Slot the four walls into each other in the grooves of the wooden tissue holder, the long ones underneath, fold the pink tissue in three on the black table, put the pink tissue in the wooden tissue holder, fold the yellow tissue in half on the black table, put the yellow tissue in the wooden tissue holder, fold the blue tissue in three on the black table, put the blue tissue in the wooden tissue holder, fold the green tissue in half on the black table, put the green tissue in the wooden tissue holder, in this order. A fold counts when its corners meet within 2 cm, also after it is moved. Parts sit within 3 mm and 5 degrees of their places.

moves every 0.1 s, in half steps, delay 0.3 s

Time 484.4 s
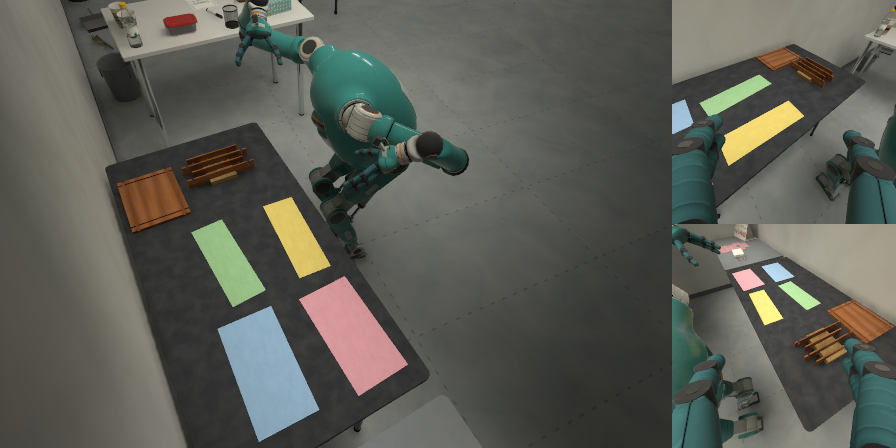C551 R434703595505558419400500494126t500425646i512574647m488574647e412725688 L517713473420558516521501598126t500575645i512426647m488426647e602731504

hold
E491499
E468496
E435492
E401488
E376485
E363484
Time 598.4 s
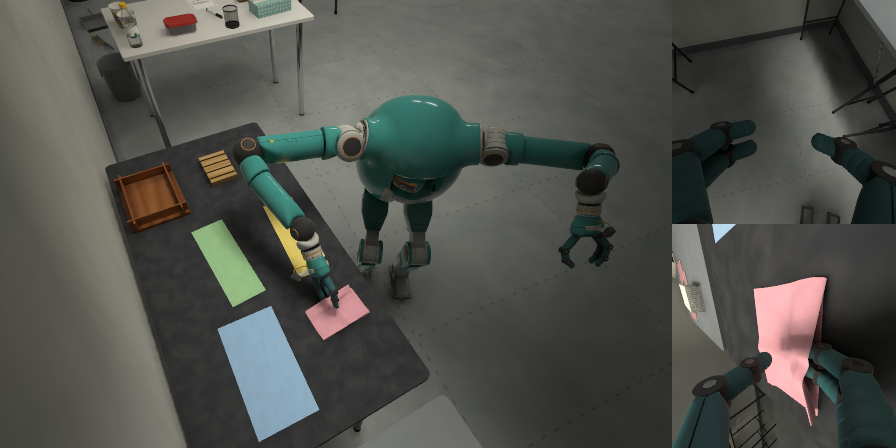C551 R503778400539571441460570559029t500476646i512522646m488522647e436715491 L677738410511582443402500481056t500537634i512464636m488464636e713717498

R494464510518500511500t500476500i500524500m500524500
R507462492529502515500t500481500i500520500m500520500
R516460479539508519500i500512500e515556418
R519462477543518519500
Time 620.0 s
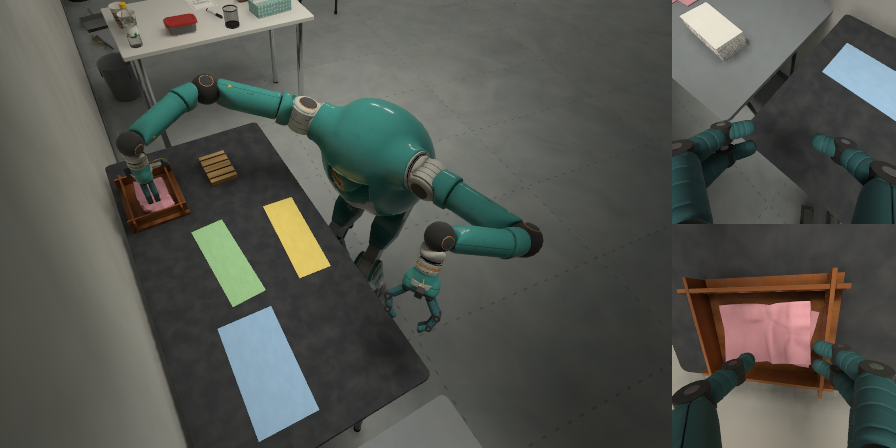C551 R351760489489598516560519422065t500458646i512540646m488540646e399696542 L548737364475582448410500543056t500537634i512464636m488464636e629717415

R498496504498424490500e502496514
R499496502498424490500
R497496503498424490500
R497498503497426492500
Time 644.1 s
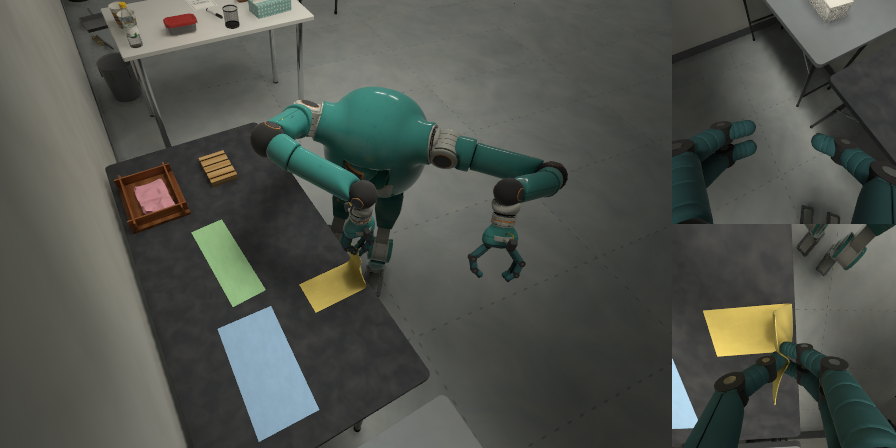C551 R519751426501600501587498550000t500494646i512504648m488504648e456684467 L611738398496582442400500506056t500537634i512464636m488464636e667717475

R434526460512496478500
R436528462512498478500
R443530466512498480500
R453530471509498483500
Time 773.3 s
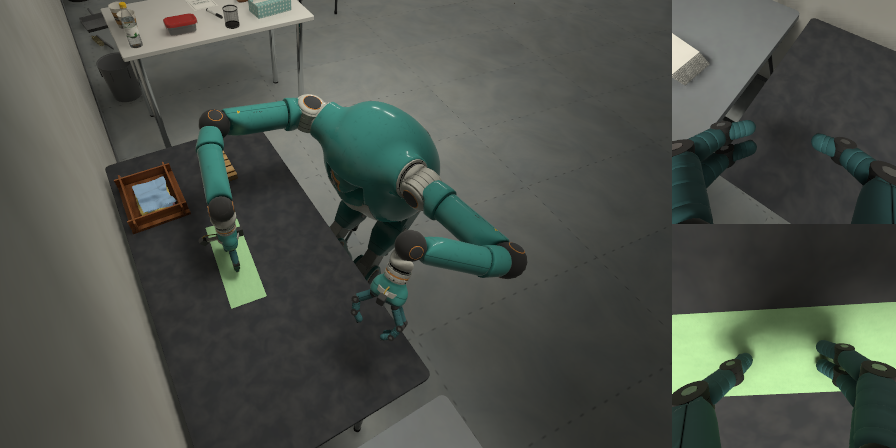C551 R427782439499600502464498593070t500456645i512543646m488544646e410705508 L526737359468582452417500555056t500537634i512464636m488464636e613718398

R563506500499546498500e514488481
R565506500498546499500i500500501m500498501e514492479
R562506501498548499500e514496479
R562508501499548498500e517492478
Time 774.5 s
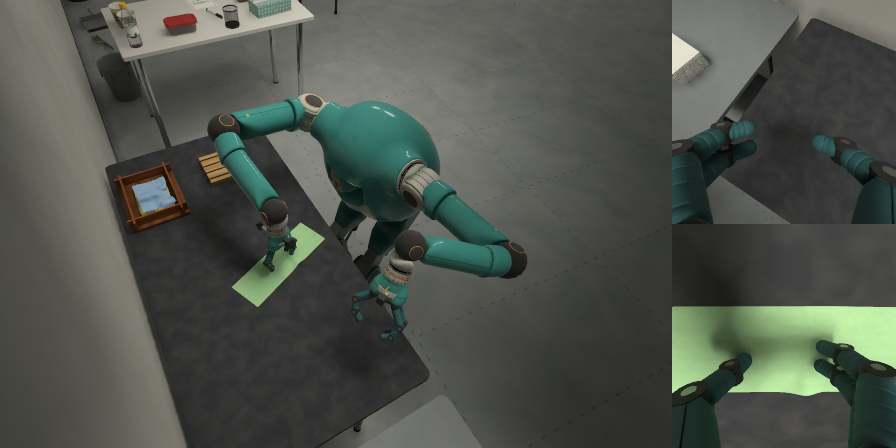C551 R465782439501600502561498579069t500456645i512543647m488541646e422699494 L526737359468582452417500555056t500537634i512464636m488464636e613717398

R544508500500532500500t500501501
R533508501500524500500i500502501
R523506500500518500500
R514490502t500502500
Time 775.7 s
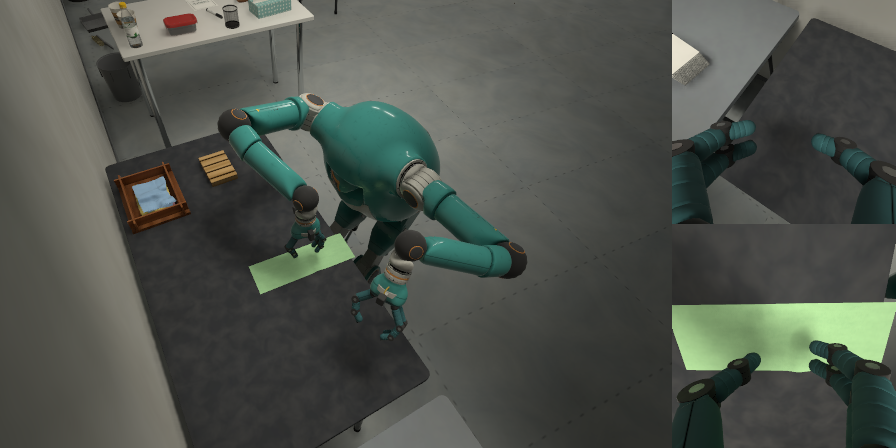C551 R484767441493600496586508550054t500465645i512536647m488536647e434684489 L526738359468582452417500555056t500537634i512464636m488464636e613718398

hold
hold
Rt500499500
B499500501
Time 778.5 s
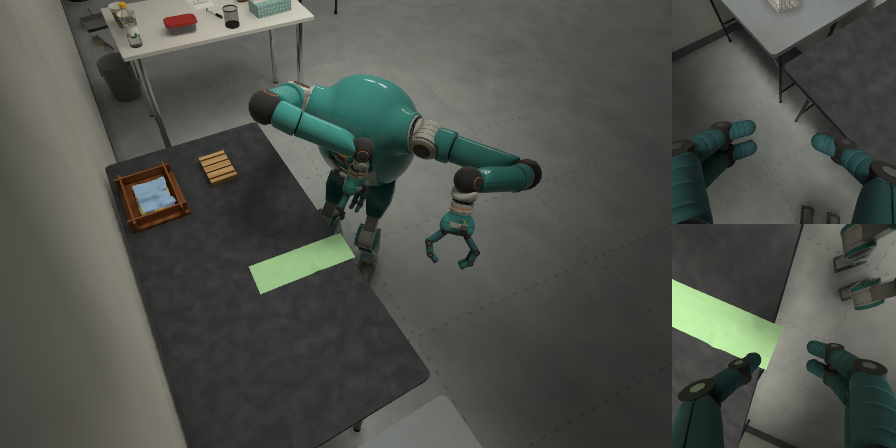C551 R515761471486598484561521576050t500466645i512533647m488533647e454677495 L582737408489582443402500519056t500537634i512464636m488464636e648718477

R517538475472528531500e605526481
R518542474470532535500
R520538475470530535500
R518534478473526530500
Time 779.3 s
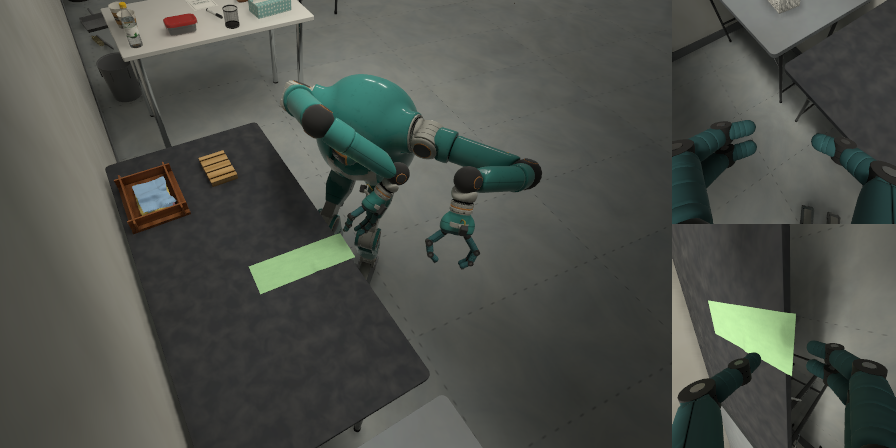C551 R521773462442573466563568538050t500466645i512533647m488533647e493687492 L582738408489582443402500519056t500537634i512464636m488464636e648717477

R500500500
hold
hold
hold
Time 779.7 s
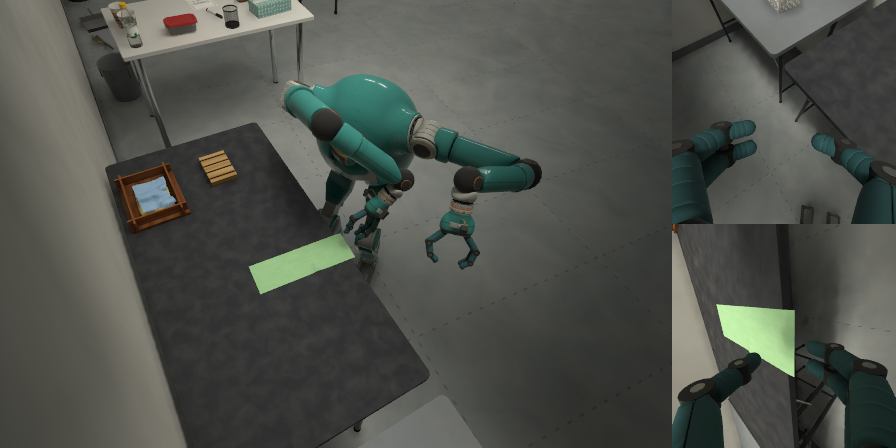C551 R521774461439571466562570535050t500466645i512533647m488533647e496689492 L582738408489582443402500519056t500537634i512464636m488464636e648717477

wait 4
R498520496497500507500t500502500i500498500m500498500
R496540492492500514500t500506499i500495499m500495499
R495554491489500520500t500502500i500498500m500498500
R490554487487500520500
R478540482492500514500m500502500
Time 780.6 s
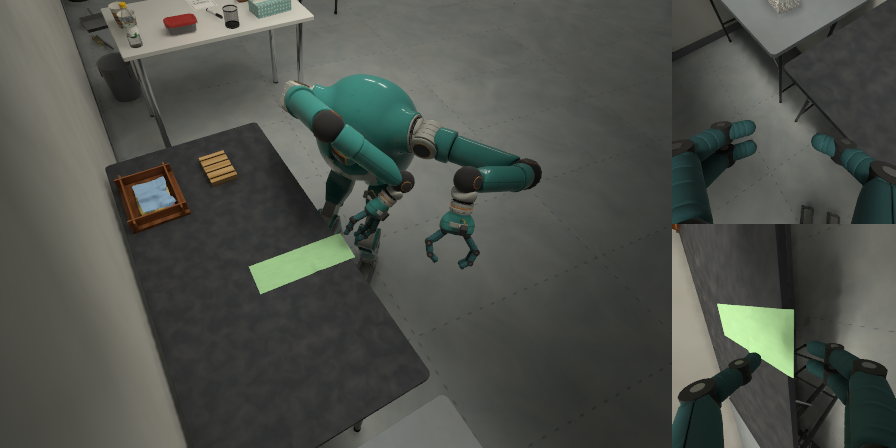C551 R520778461435567464558574533046t500468645i512531646m488531646e499693492 L582738408489582443402500519056t500537634i512464636m488464636e648717477

R466518478495500506500i500501500m500501500
R462506477t500499500
R467500481t500501500i500499500
R480494489t500504500i500497500m500497500
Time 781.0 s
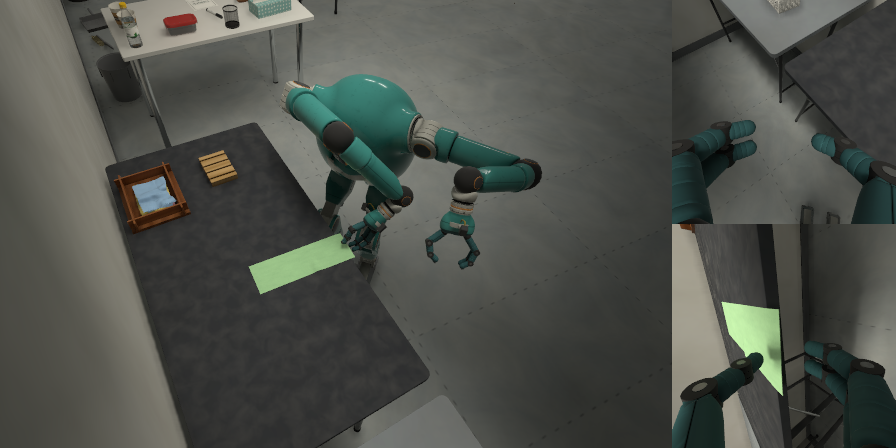C551 R516786457429557460550582528045t500468645i512531647m488531646e504701492 L582738408489582443402500519056t500537634i512464636m488464636e648717477

R494488498501500498500t500503500
R502486501503500497500m500498500
R502486501503500497500t500506498i500495499m500495499
R502488501503500497500t500501500i500499500m500499500
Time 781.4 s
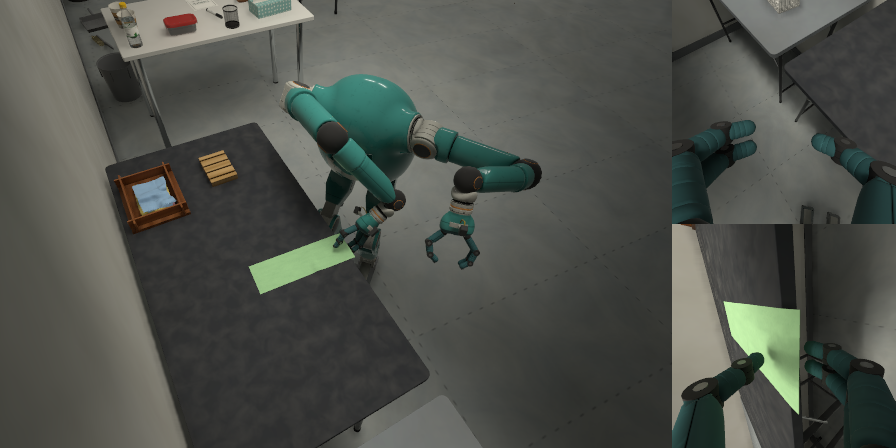C551 R511785455429558460550582528041t500471645i512529646m488529646e500699491 L582738408489582443402500519056t500537634i512464636m488464636e648717477

R504488501503500497500t500504500i500497500m500497500
R504486501503500497500t500501501
R502486501t500504500i500496500m500496500
R502486501501500496500t500504500i500496500m500496500
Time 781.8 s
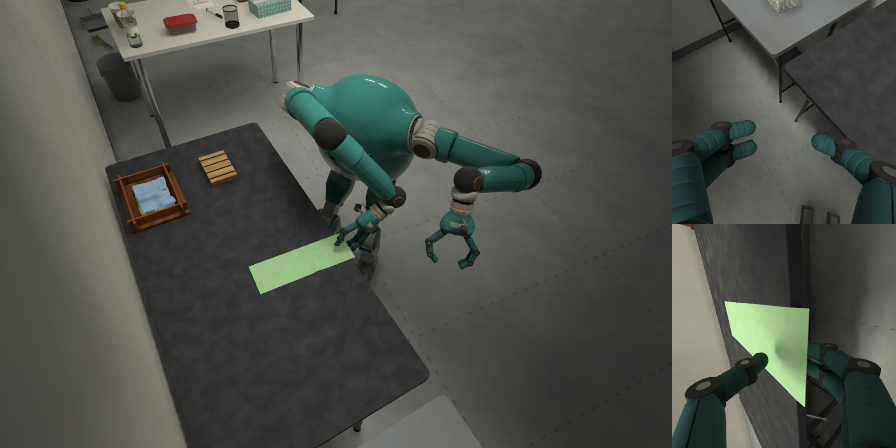C551 R512782455430560461552580530036t500474645i512526646m488527646e498696491 L582738408489582443402500519056t500537634i512464636m488464636e648717477

R502488501t500504500i500496500m500496500
R498490499503500497500t500504500i500496500m500496500
R494496498503500497500t500504500i500496500m500496500
R491500495t500504500i500496500m500496500
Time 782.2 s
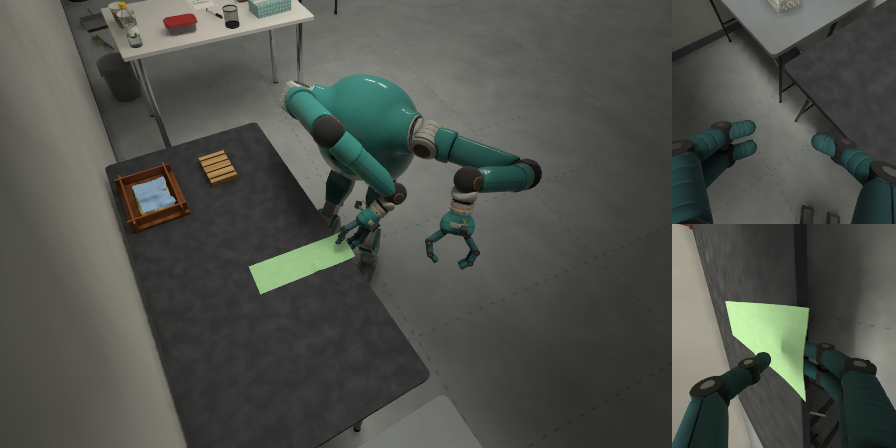C551 R512779455432562461554578530027t500478645i512522646m488522646e497693491 L582738408489582443402500519056t500537634i512464636m488464636e648717477

R489502494503500497500t500504500i500496500m500496500
R489502494503500497500t500504500i500496500m500496500
R493502497501500496500t500504500i500496500m500496500
Rt500504500i500496500m500496500
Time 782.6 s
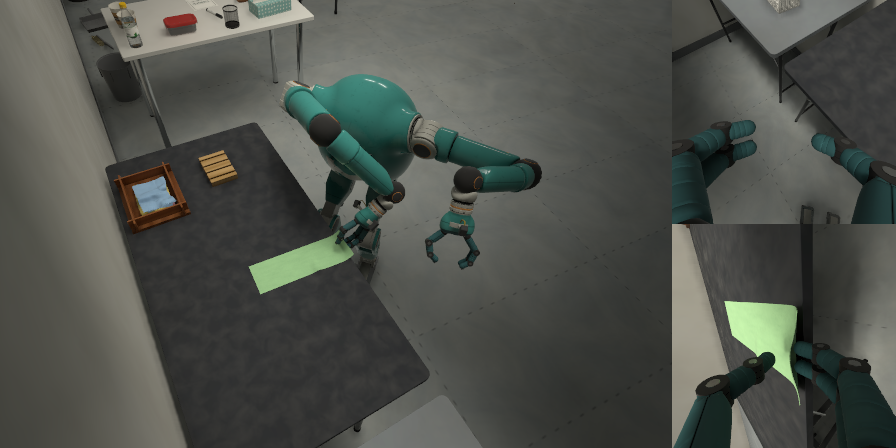C551 R511779454433564462556577532018t500483645i512518646m488518646e494692490 L582738408489582443402500519056t500537634i512464636m488464636e648717477

R501500498501500498500t500504500i500496500m500496500
R503500500501500498500t500504500i500496500m500496500
Rt500504500i500496500m500496500
Rt500504500i500496500m500496500
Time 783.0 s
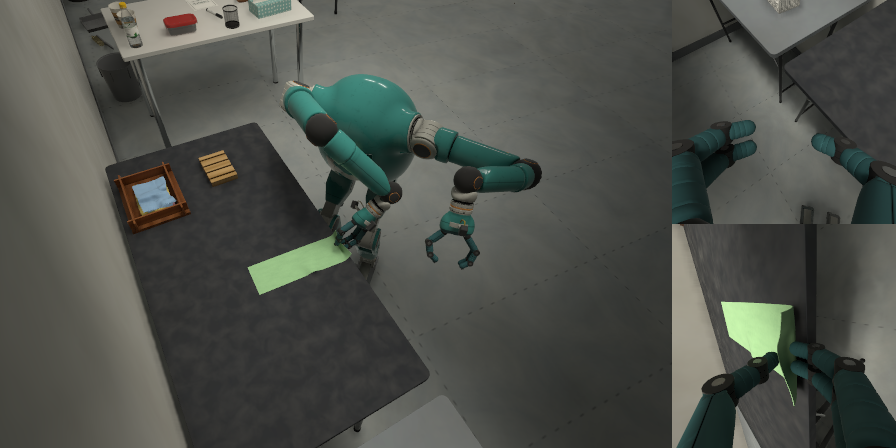C551 R510779454435566463557575532008t500488645i512513646m488513646e492692490 L582738408489582443402500519056t500537634i512464636m488464636e648717477

Rt500504500i500496500m500496500
Rt500504500i500496500m500496500
Rt500504500i500496500m500496500
Rt500504500i500495500m500496500
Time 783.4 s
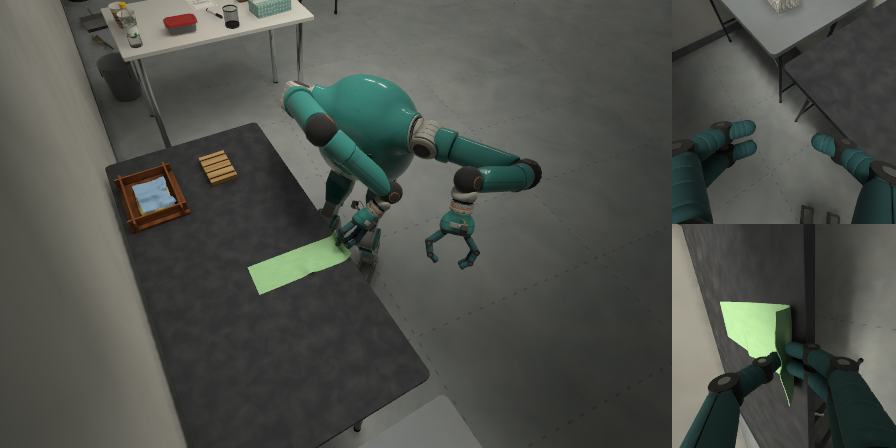C551 R510779454435566463558575533000t500492645i512509646m488509646e492692490 L582738408489582443402500519056t500537634i512464636m488464636e648717477

Rt500505500i500495500m500495500
R505496504503500497500i500494500m500494500
R517484511505500491500t500501499i500493499m500493499
R530470517507500485500t500508496i500492497m500493497
R542460524511500480500t500514493i500489494m500490495
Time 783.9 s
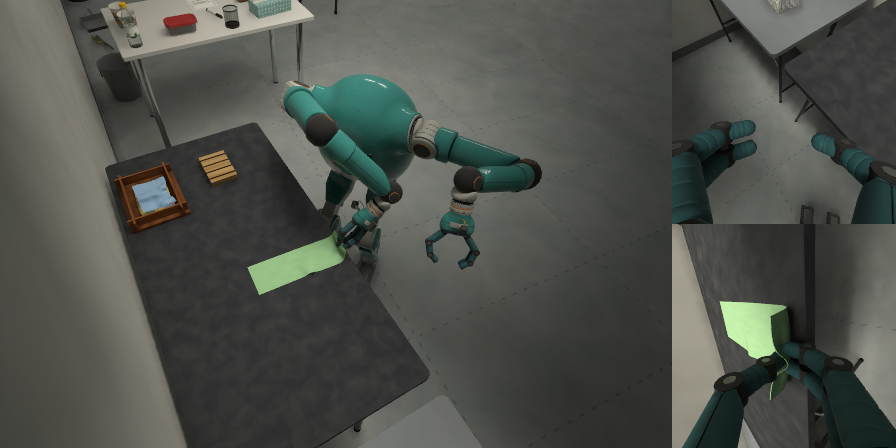C551 R510779454435567463558575533000t500494647i512506648m488507648e492692490 L582738408489582443402500519056t500537634i512464636m488464636e648717477

R547454528513500477500t500519491i500487493m500488493
R549452529514498476500m500488494
R542450524514498476500
R530448517517500473500
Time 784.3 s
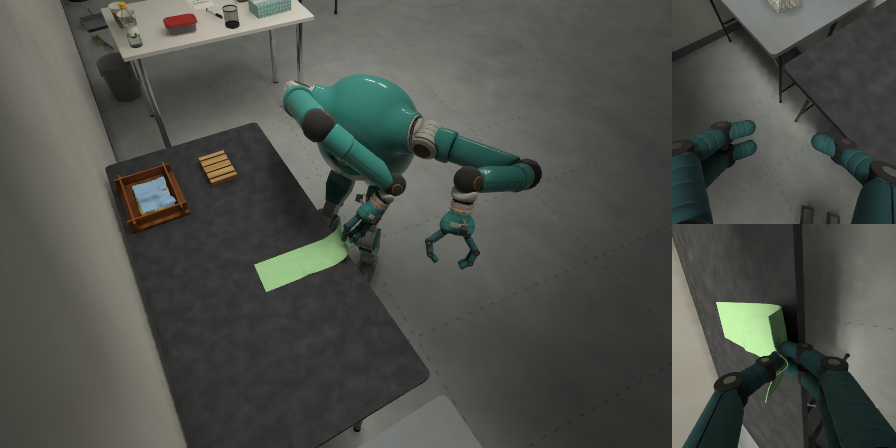C551 R517773458443576468566565537000t500494647i512505648m488505648e488686491 L582738408489582443402500519056t500537634i512464636m488464636e648717477

R511446506517500470500
R483448492517500470500
R461456479517500470500
R445466469518500468500
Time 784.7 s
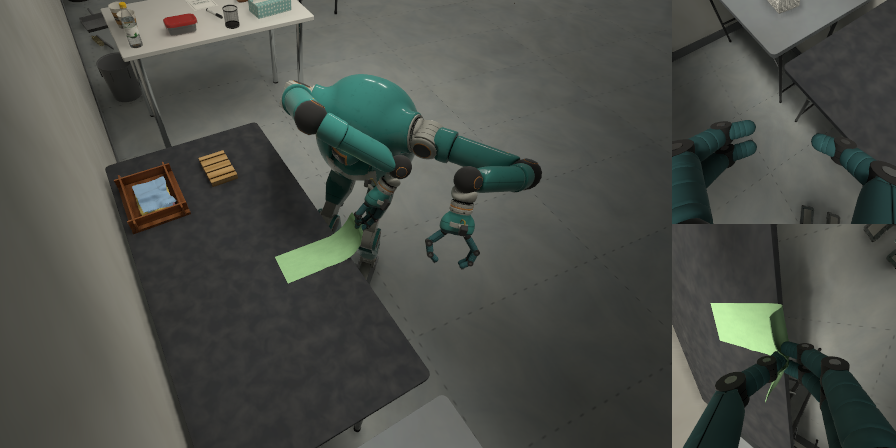C551 R526762463460589477577546544000t500495646i512505648m488505647e479681492 L582738408489582443402500519056t500537634i512464636m488464636e648718477

R436474464518500471500
R433484462517500473500
R439490464514500476500
R450494473511500480500
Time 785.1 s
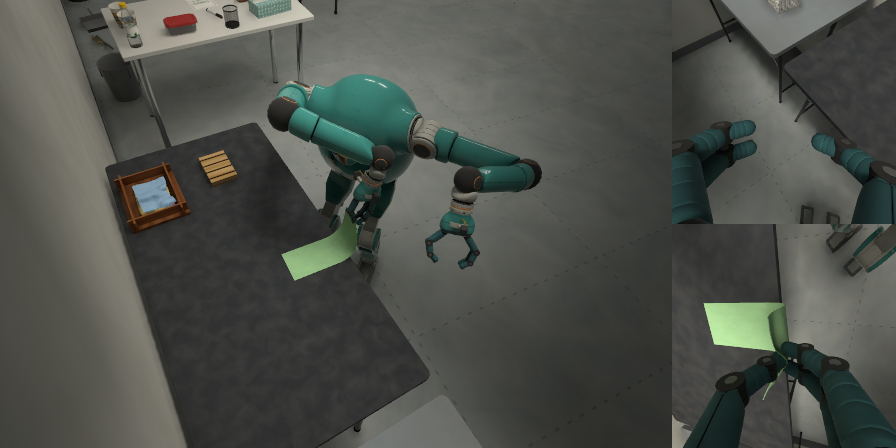C551 R517754458481598489585522548000t500495646i512505648m488505647e457682492 L582738408489582443402500519056t500537634i512464636m488464636e648718477

R467496481506500487500
R486498492503500493500
R497500497
hold
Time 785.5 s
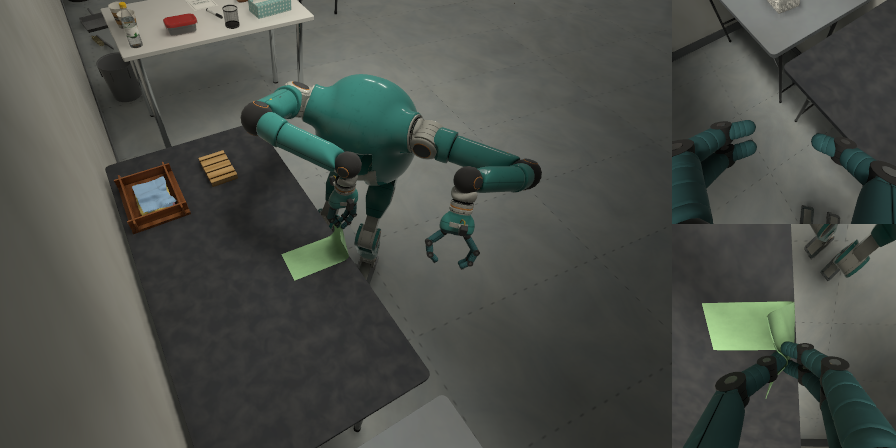C551 R506752451498600499587503549000t500495646i512505648m488505647e444687493 L582738408489582443402500519056t500537634i512464636m488464636e648718477

hold
hold
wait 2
R483506492502500494500
R464514484507500488500e467518506
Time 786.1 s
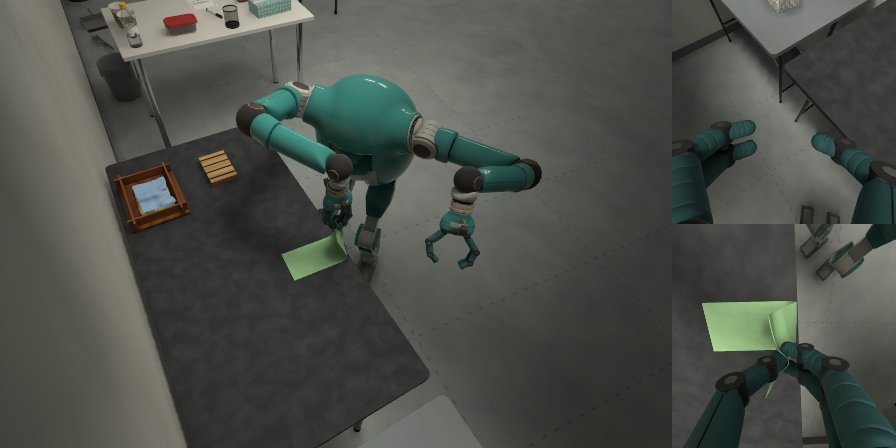C551 R505752451500600500587500549000t500495646i512505648m488505647e443687493 L582738408489582443402500519056t500537634i512464636m488464636e648717477

R444522473509500482500
R437524470512502479500
R433528469513502477500
R434530470513502477500
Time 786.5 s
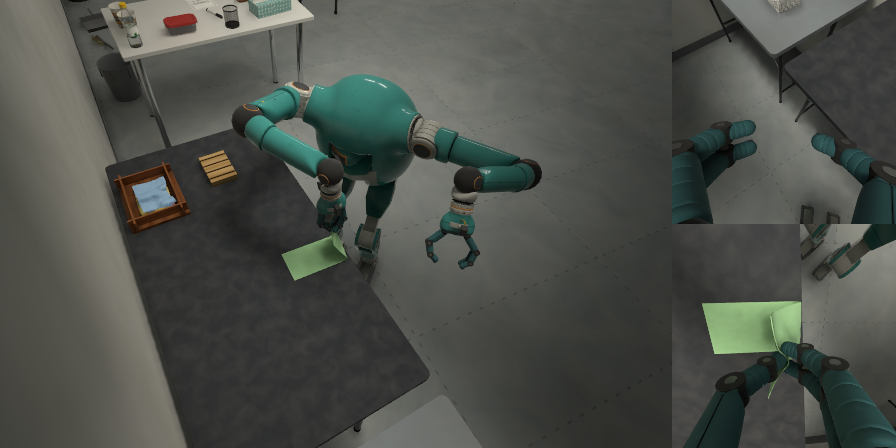C551 R499754448507600504587492549000t500495646i512505648m488505647e437691494 L582738408489582443402500519056t500537634i512464636m488464636e647718477

R443530472511502480500
R453528475508500483500
R462528480507500485500
R467530484506500487500
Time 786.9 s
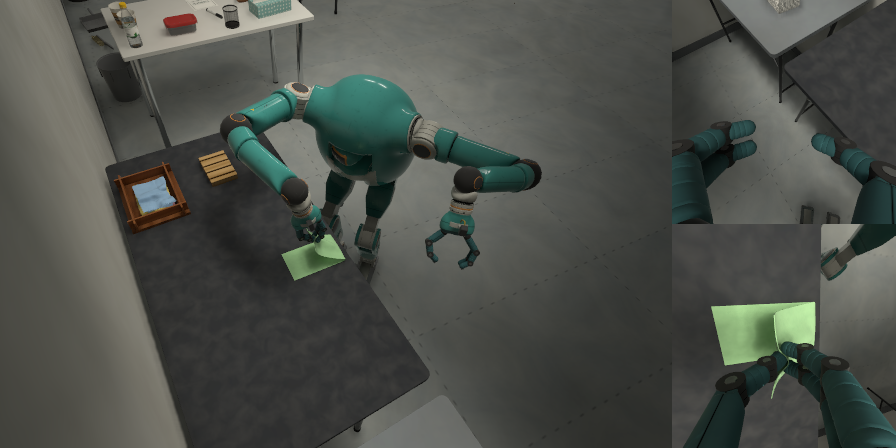C551 R486761442524596513585473545000t500495646i512505648m488505647e428701495 L582737408489582443402500519056t500537634i512464636m488464636e648718477

R471530485506500487500
R473530486507500488500
R476532486506500489500
R476532486506500489500
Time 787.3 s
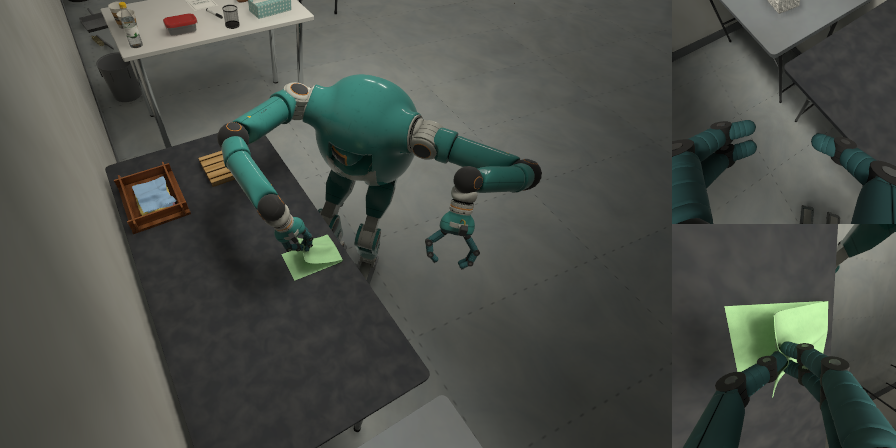C551 R479767438534592518581461544000t500495646i512505648m488505647e426709495 L582737408489582443402500519056t500537634i512464636m488464636e648718477

R477532487506500489500
R480528489505500491500
R487516494502500494500
hold
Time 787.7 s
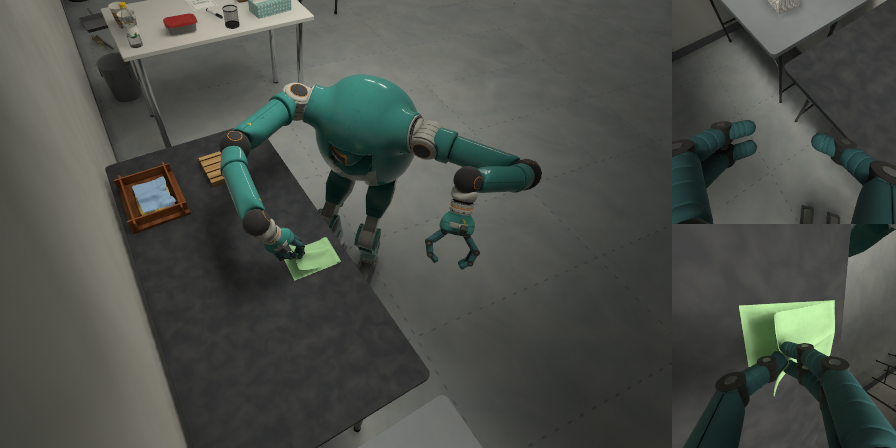C551 R474773436542588523578452542000t500495646i512504648m488505647e427716494 L582737408489582443402500519056t500537634i512464636m488464636e648718477

hold
hold
R500500500499500502500t500516492
R498502499499500504500t500509495i500494496m500494496
R498502499498500506500t500496498i500506498m500505498
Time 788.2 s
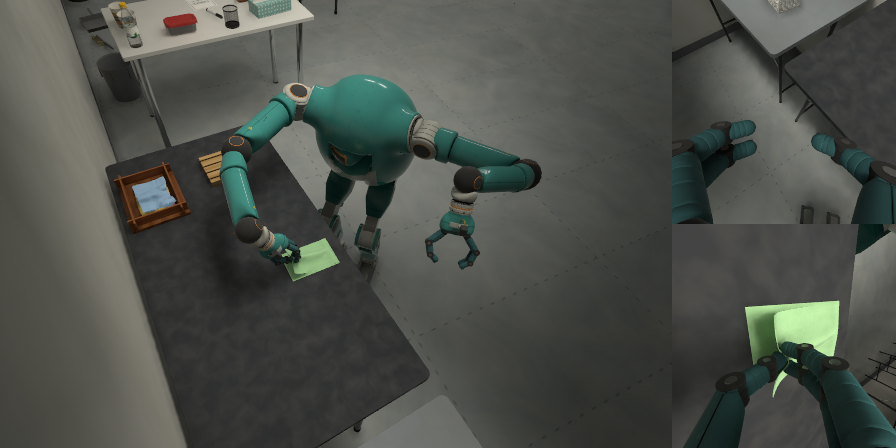C551 R472775435544587524576450541000t500495646i512504648m488505647e427718493 L582737408489582443402500519056t500537634i512464636m488464636e647718477

R501504498497500507500t500486499i500513499m500513499
R500504500497500507500t500484500i500515500m500514500
R500504500498500506500
R498502499496500505500t500495500i500505500
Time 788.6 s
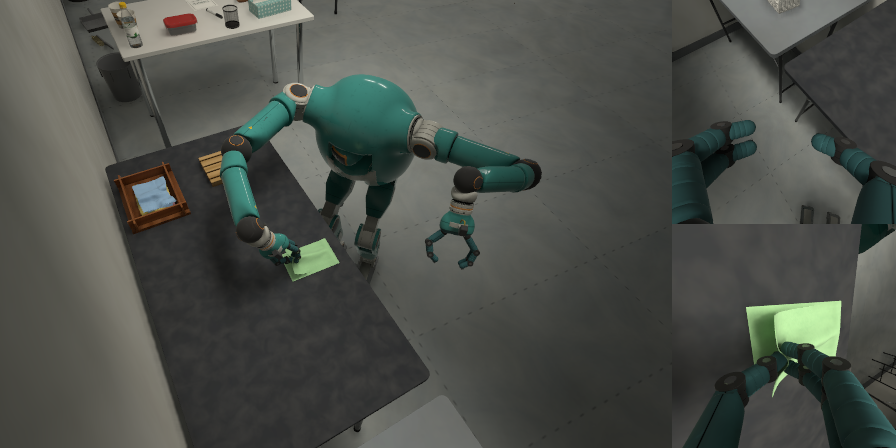C551 R472776435541588522578453542000t500494645i512507646m488507646e427717493 L582738408489582443402500519056t500537634i512464636m488464636e648718477

R497502497496500505500t500499500i500501500m500501500
R487494494495500509500
R476486488494502513500
R465480482492502517500
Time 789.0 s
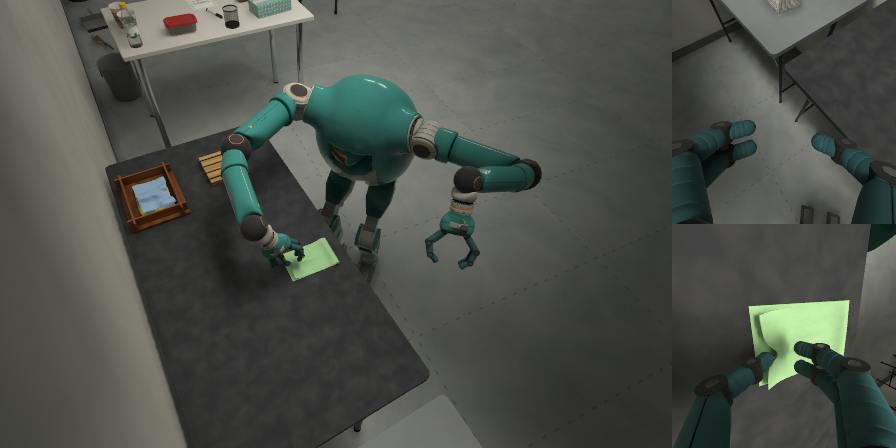C551 R472777434537591520580457543023t500479645i512519646m488519646e427716494 L582738408489582443402500519056t500537634i512464636m488464636e648718477

R467478484489500520500t500496500i500505500m500505500
R496468499486500524500t500487500i500513500m500513500
R532458515485500529500t500487500i500513500m500513500
R563466533486500530500
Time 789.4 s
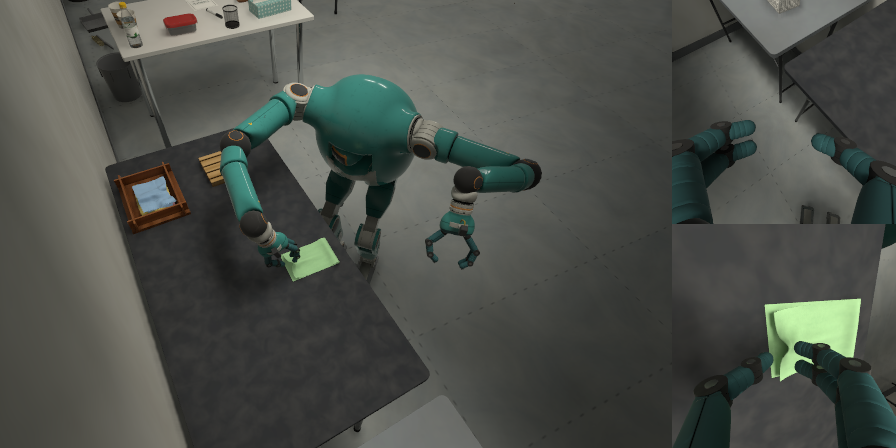C551 R466774431528595515584468544023t500479645i512519646m488519646e427711494 L582738408489582443402500519056t500537634i512464636m488464636e648718477

R580482544487500526500
R571498539491500518500
R550504527494500511500
R526506513
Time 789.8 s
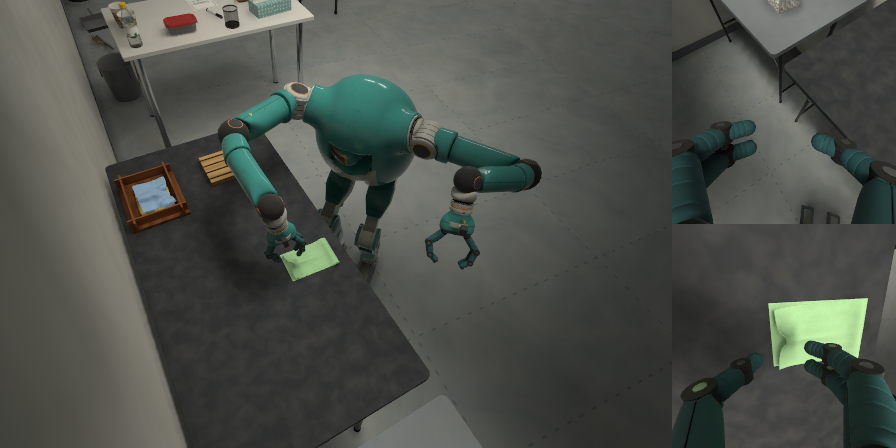C551 R473767435508600505588491547048t500467646i512532646m488532646e428700496 L582737408489582443402500519056t500537634i512464636m488464636e648718477

R509504505
hold
hold
hold
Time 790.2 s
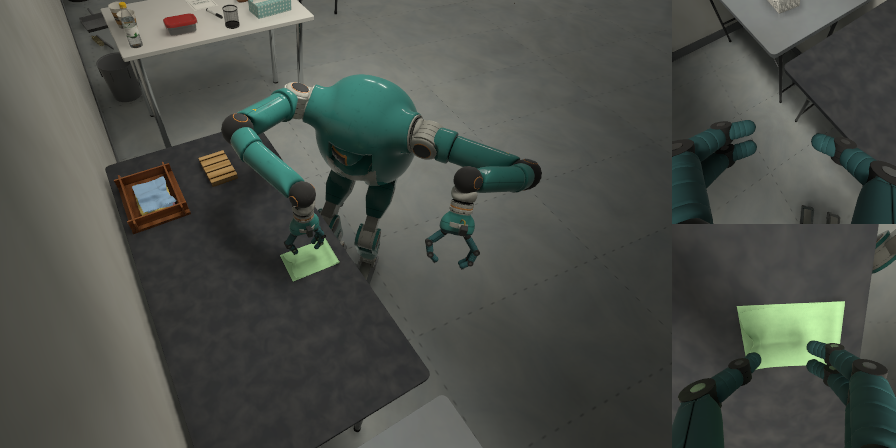C551 R482767440501600500588499547049t500466646i512533646m488533646e431698495 L582738408489582443402500519056t500537634i512464636m488464636e647718477

hold
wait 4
R498500499499492502500t500492500i500508500m500508500
R497502497500484503500
R494504498502470501500i500507500m500507500e501502498
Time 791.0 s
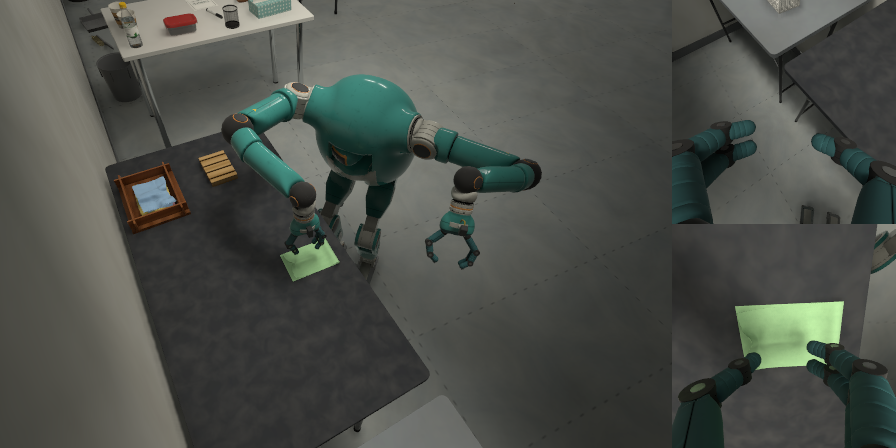C551 R482767440501600500588499547050t500466646i512533646m488533646e431698495 L582738408489582443402500519056t500537634i512464636m488464636e648718477

R491506495500458500500
R486506492500446500500
R482510491499436502500
R482510491499430502500
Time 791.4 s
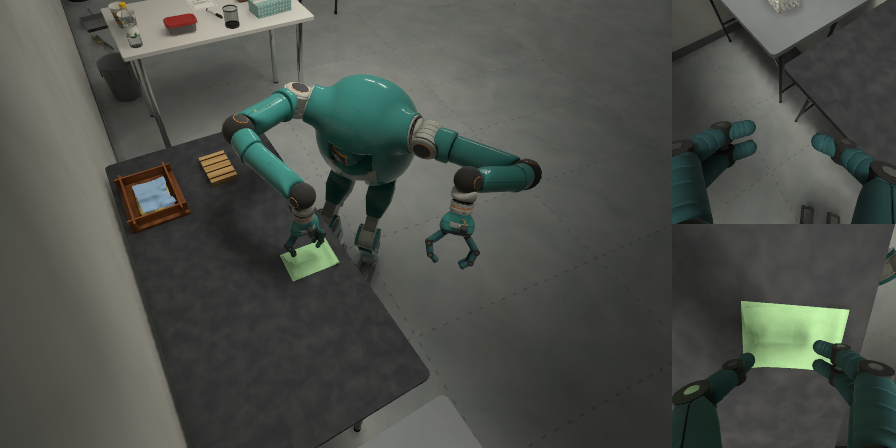C551 R481768440500600501576499565064t500459646i512540646m488540646e431699494 L582737408489582443402500519056t500537634i512464636m488464636e648717477

R482508491499426502500
R482510491500426500500
R482510491499426502500
R482510491499426502500e497506500
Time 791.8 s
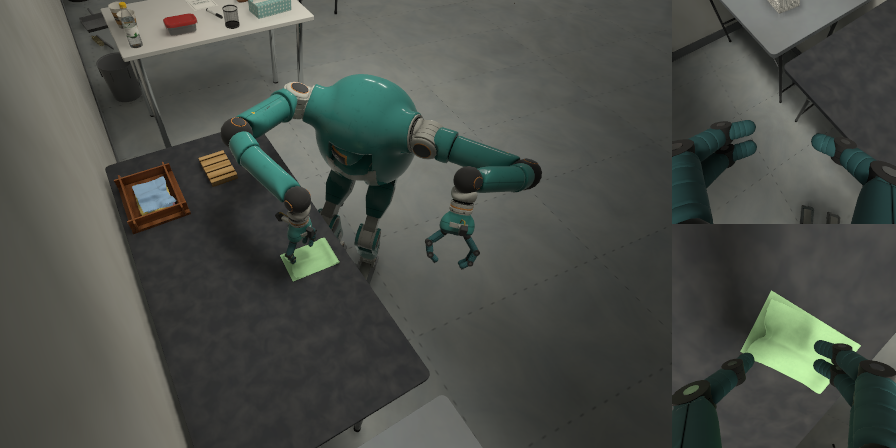C551 R477770438500600501536499593065t500458646i512541646m488541646e429702494 L582738408489582443402500519056t500537634i512464636m488464636e648717477

R485508490499430502500
R486506492499438502500
R487508494500448503500
R491510495502462501500
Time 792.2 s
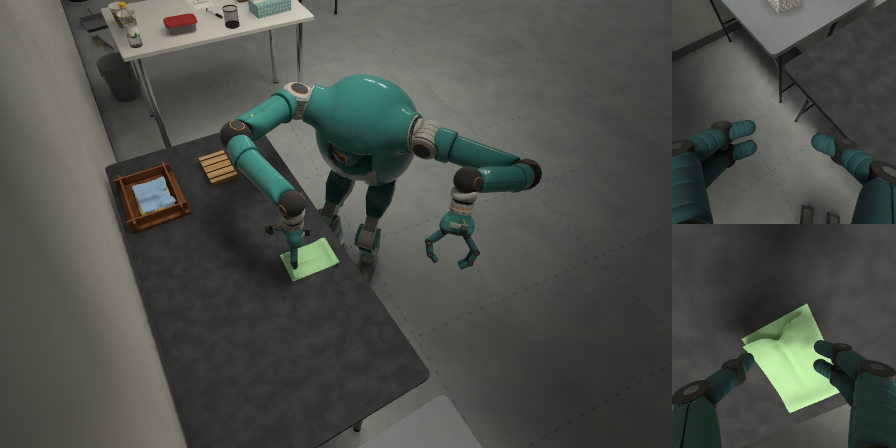C551 R474772436500600501483499599065t500458646i512541646m488541646e428705494 L582738408489582443402500519056t500537634i512464636m488464636e647718477

R495514496500474500500
R497524497
R498534499500496500500
R500538500
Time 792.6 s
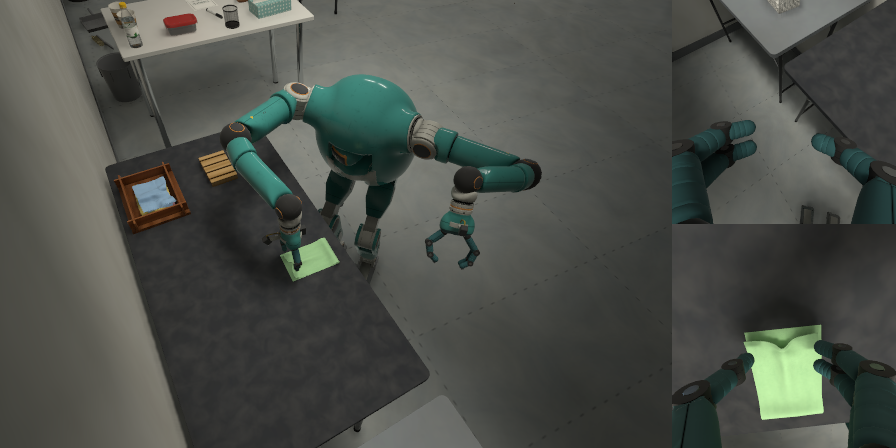C551 R472774435499600501455498589065t500458646i512541646m488541646e428707494 L582738408489582443402500519056t500537634i512464636m488464636e647718477

R498532499
R498520499
R500502500
R502478501
